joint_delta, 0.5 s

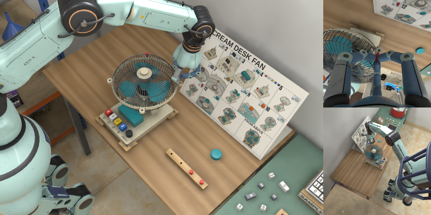R joints 26 43 66 7 74 77, 522 -236 208, -13 14 -98, -27 -96 -10, 8, tips 0 -13 132, 9 5 133, -11 6 132. Torso joints 278. Base. Camera -75 -794 1168, 39 43 -81, 74 -67 0

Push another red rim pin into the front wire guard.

R501502504502494497492t500505497i494495496m506495495
